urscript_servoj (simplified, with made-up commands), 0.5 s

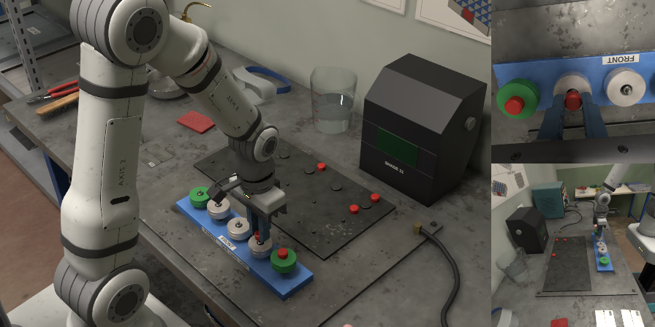R joints 0 12 138 0 30 7, 399 -1 990, 0 0 -100, 11 99 0, 19. Torso joints 559. Base. Camera -208 -612 1823, 55 57 -61, 69 -72 -5
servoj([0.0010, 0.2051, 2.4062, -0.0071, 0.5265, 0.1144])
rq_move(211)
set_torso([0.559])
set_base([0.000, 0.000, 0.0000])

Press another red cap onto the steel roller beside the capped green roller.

servoj([0.0006, 0.2479, 2.4130, -0.0072, 0.4769, 0.1151])
rq_move(255)
